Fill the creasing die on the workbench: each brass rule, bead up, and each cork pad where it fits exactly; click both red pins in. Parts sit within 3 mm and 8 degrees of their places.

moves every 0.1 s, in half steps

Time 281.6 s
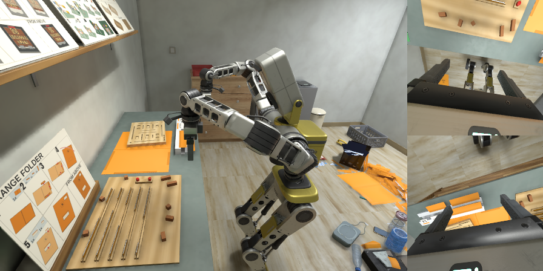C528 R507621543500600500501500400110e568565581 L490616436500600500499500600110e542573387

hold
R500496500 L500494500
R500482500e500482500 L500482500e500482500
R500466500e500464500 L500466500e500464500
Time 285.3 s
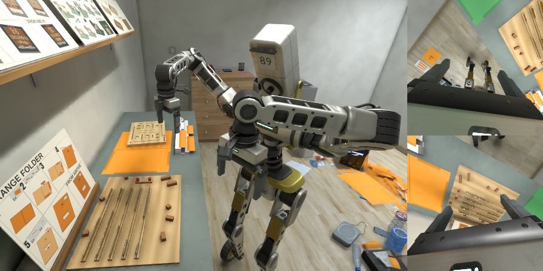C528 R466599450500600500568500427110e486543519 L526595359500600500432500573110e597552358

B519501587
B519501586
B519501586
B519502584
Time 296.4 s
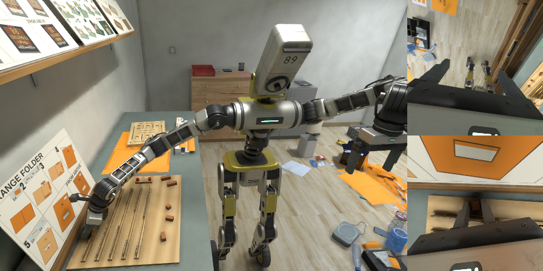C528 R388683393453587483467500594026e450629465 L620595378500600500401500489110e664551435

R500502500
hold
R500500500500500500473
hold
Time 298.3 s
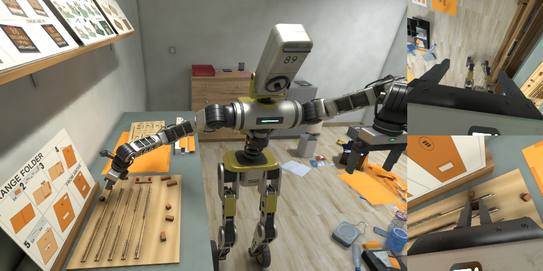C528 R398667445450587507514501599017e461634502 L620595378500600500401500489110e664551435

R525504642502536499500
R527504641502536499500
R526502639502536499500
R526502639502536499500
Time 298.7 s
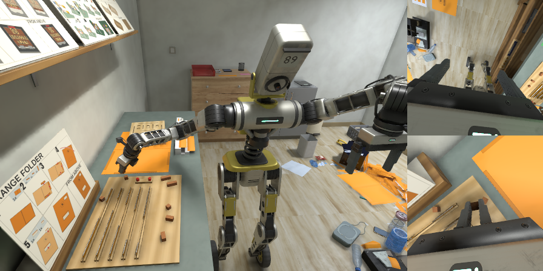C528 R403668474454587520540500592017e475636517 L620595378500600500401500489110e664551435

R527502638500536500500
R526502636500536500500e568506539
R526500636500536500500e563506530
R526502636502534499500e559500528
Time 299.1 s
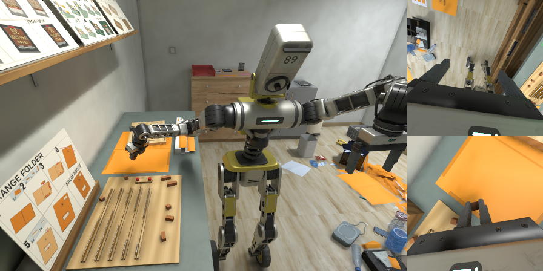C528 R409668504461587530562501578017e489637526 L620595378500600500401500489110e664552435

R527500638502534499500
R527500638500536500500
R528500635501536502500
R528500635503534500500
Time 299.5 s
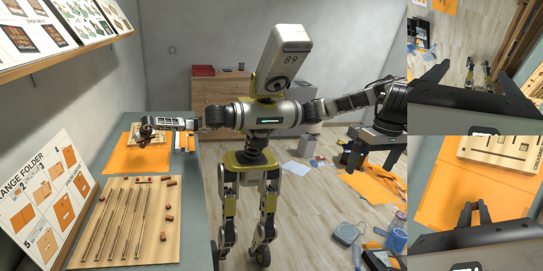C528 R415668533470587540580501559017e499634531 L620595378500600500401500489110e664551435

R528500635502534499500
R528500635500536500500
R528502632500536500500e506484511
R529506629501534502500e496488508
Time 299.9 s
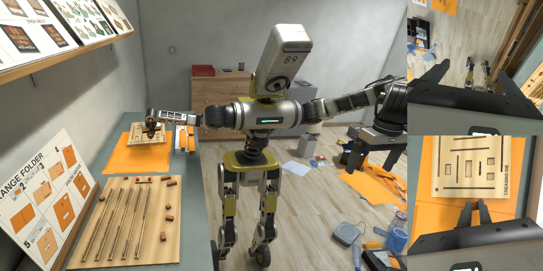C528 R421668562482587546593500536017e502630534 L620595378500600500401500489110e664551435

R526514619501530502500e488488504
R518524587502524499500
R510530553502518499500
R504526522
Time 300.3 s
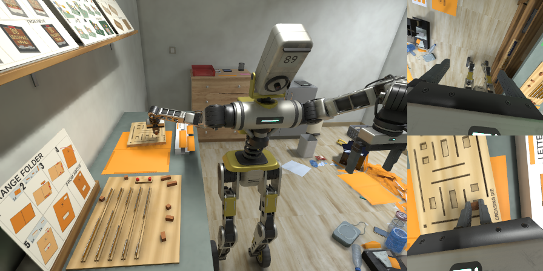C528 R425673582491587549598500518017e499628535 L620595378500600500401500489110e664551435

R499516506
hold
R499502498
hold
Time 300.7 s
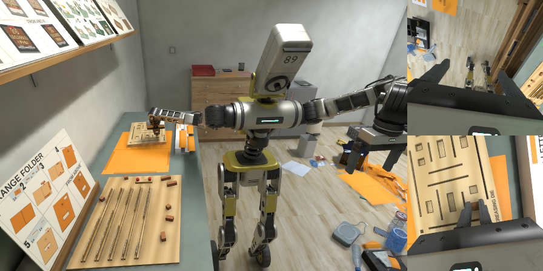C528 R425675583491587549598500518017e499629534 L620595378500600500401500489110e664551435

hold
hold
R499510498489500499500
R499518496480500497500
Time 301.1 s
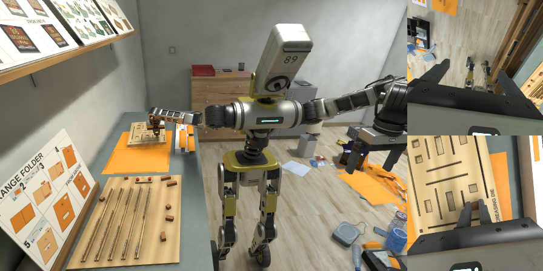C528 R425676582492589544598500517017e498628534 L620595378500600500401500489110e664551435

R498518497480500497500
R499516498486500498500
R498512501
R501508502
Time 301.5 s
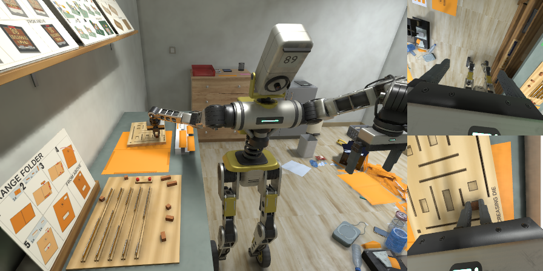C528 R425679582493593537598500517017e495628534 L620595378500600500401500489110e664551435

R503504500
R504506499
R506506501
R507506502
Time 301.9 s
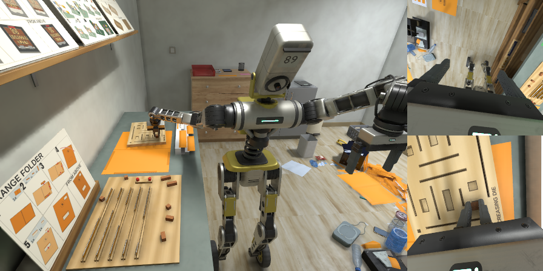C528 R425679582492592537598501518017e496628534 L620595378500600500401500489110e664551435

R504506505502500499500
R501508504506500498500
R500510503516500501500
R500512500521500504500
